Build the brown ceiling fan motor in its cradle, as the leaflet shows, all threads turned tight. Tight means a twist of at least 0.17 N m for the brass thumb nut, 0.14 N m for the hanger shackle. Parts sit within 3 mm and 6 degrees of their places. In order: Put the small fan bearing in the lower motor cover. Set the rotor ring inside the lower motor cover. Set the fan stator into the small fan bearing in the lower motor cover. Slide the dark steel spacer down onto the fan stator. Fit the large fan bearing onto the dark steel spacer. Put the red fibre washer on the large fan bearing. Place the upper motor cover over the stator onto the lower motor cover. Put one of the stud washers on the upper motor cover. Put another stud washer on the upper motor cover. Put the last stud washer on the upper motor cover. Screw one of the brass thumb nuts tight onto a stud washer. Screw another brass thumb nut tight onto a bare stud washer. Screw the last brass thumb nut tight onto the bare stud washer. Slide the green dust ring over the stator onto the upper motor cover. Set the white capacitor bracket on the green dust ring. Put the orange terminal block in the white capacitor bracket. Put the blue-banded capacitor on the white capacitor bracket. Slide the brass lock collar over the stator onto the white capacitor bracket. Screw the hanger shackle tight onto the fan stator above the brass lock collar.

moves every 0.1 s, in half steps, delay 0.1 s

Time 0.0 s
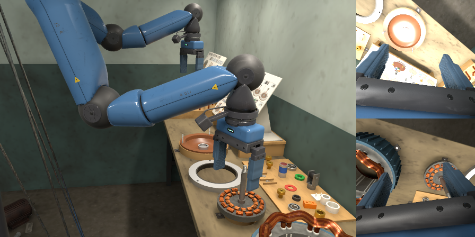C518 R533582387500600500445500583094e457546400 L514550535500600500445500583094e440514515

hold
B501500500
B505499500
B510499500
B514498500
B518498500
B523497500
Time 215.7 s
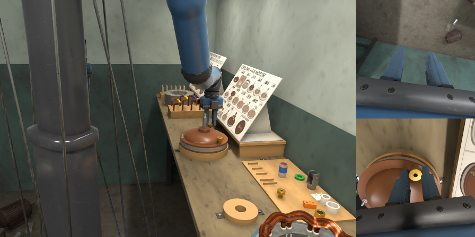C518 R539611554500600500598500518024e513535475 L389579572495597525402499481040e406551481

R497498495500506500490
R497498495500502500490
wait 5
R497498495500500500510
R497498495500500498509
hold
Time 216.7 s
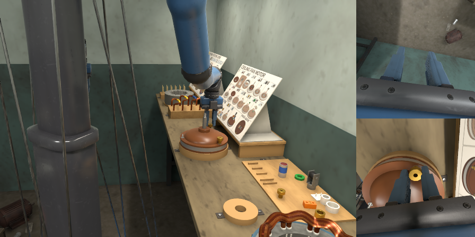C518 R539611554500600499599500513023e513535475 L389579572495597525402499481040e406551481

hold
hold
hold
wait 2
R499480496
R499460494
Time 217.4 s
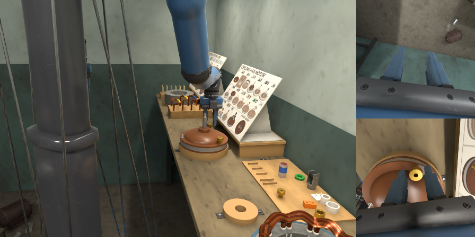C518 R539611554501600499599499513032e513535475 L389579572495597525402499481040e406551481

R503450486
R507448477500500500508
R509464471500496502500
R509484469500488502500
R517500455500478500500
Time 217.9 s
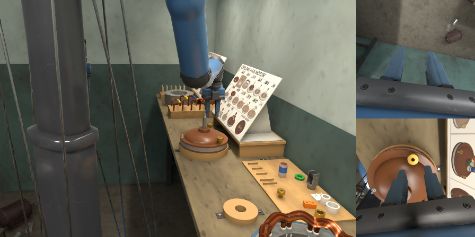C518 R540599550500600500599500514032e512538470 L389579572495597525402500481040e406551481

R525506436500468500500
R535514412500462500500
R541516392500458500500
R544518381500454500500
R546520379500452500500
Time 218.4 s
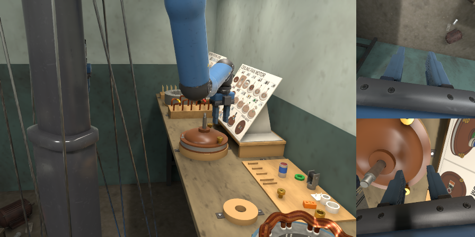C518 R550601527500600500588500548040e510547450 L389579572495597525402500481040e406551481

R546522381500452500500
R545520383498452500500
R548520382498452500500
R548520382500454500500
R548520382500454498500
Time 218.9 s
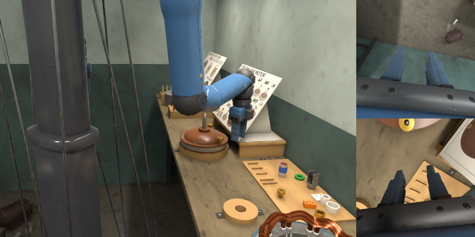C518 R561606497499600500560500580040e505550435 L389579572495597525402500481040e406551481

R548520380498452498500
R548520380498452500500
R548520382498452500500
R548522382498454498500
R546520388498456498500
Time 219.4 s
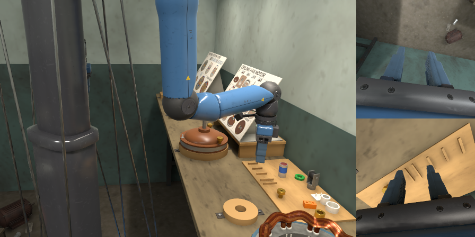C518 R574611465499600501519500598040e500551427 L389579572495597525402500481040e406551481

R538516406498462500500
R531512427498472500500
R522510450498482500500
R511512470498488500500
R506518483
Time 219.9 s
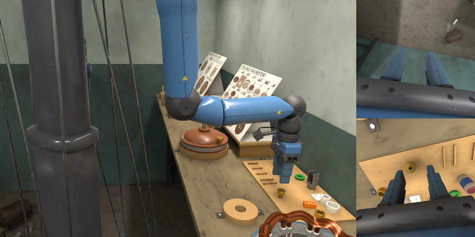C518 R583615442499600500488500599040e502551427 L389579572495597525402500481040e406551481

R504522491500498498500
R501516494
R499506496500500500500
R498502498
hold
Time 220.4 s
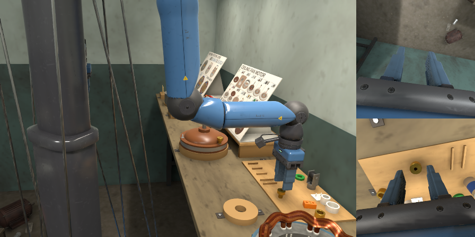C518 R584619440500600500485500599040e503551427 L389579572495597525402499481040e406551481

R498504498
R498516498
R498530500
R496532499
R497524497
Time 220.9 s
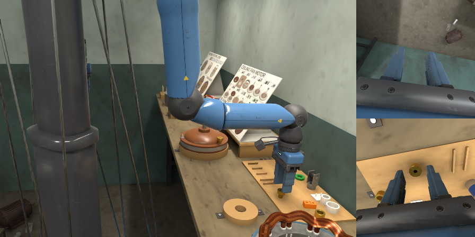C518 R584622440500600500485500599040e503551427 L389579572495597525402499481040e406551481

R499514496
hold
hold
R498500498500500500476
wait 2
R498502498
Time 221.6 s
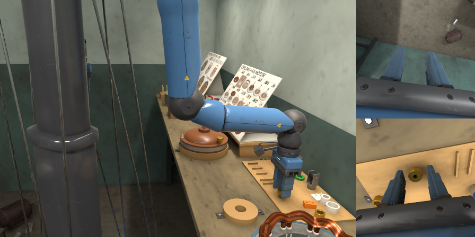C518 R584625440500600500485500599040e504551427 L389579572495597525402499481040e406551481

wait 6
R498502498500500500490
hold
hold
hold
hold
hold
R497484495
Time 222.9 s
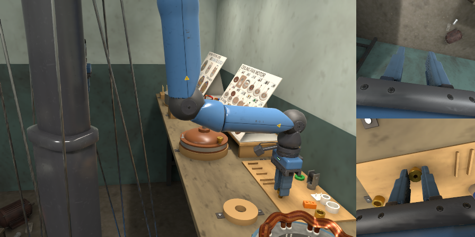C518 R584625440500600500485500599024e504551427 L389579572495597525402499481040e406551481

R497468497
R495466503500498500500
R490472508500494500500
R485482511500482500500
R482492516500468500500
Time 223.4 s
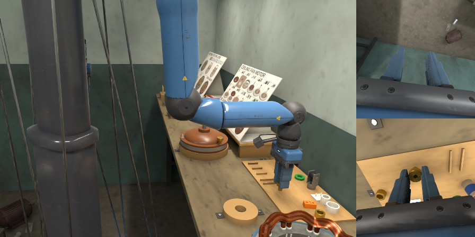C518 R583619441500600500483500599024e502551427 L389579572495597525402499481040e406551481

R470494530500452500500
R459490544500438500500
R449488552502426500500
R443488559502416500500
R441488562500414500500
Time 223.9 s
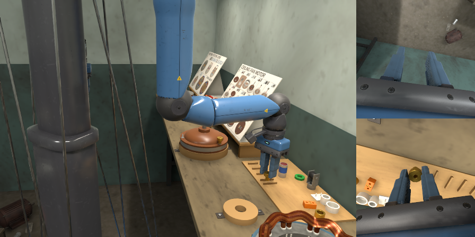C518 R574615452500600499437501577024e495551425 L389579572495597525402499481040e406551481

R441488562500414500500
R441488562502412502500
R441488562502412502500
R442488563502414500500
R442488563502414500500
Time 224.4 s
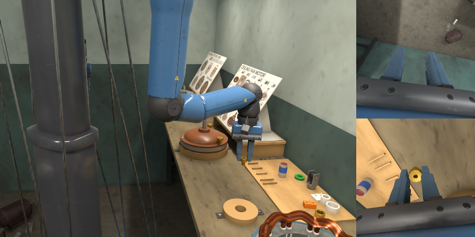C518 R557611470501600499400501503024e490551421 L389579572495597525402499481040e406551481

R440486564502412502500
R440486564500412502500
R440488564500414500500
R442488567502414500500
R442486565502412502500
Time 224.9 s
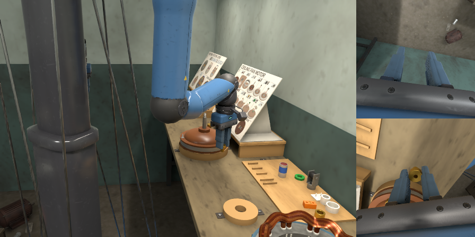C518 R541608488501600499431500428024e493551419 L389579572495597525402499481040e406551481

R440486564502412502500
R440486566502414500500
R442486565500414500500
R440486564500412502500
R440488564500414502500
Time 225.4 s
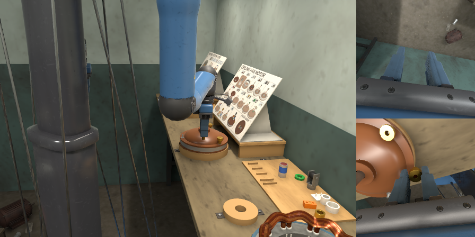C518 R525603507501600500509500400024e498551428 L389579572495597525402499481040e406551481

R442486563502416500500
R446486557502420500500
R454490547500432500500
R465492535500448500500
R477496521502464502500
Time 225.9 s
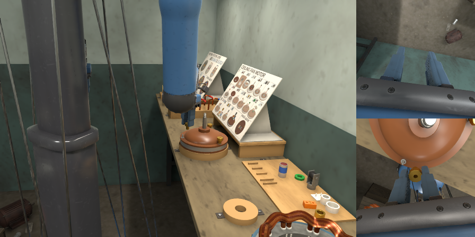C518 R511600524500600500576499435024e499550441 L389579572495597525402499481040e406551481

R487504511502476502500
R492520506500488500500
R493532505
R496532501
R498526498
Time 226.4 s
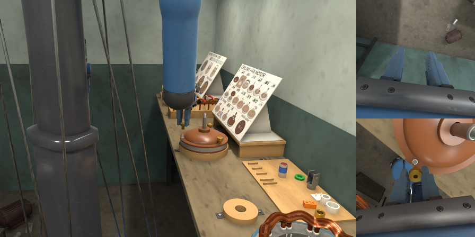C518 R507603528500600500588500452024e499549445 L389579572495597525402499481040e406551481

R498514498
hold
hold
hold
hold
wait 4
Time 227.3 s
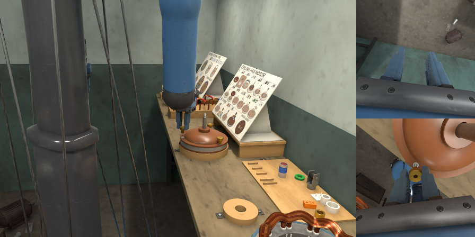C518 R507607529500600500587500451024e499549445 L389579572495597525402499481040e406551481

R499502496
R497506495
R497508497
R498508498
R498508498
R498510498
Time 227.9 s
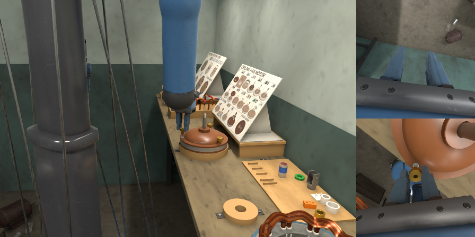C518 R507608528500600500587500451024e499549445 L389579572495597525402499481040e406551481

R498510498
R498510498
R498510498
R498508498
hold
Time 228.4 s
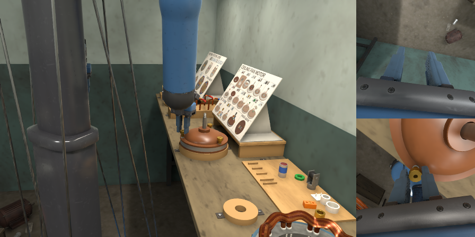C518 R507611529500600500587500451024e499549445 L389579572495597525402499481040e406551481

hold
R499502496500550500500
R497502495500600500500
R499504496500614500500
R499504496500616500500
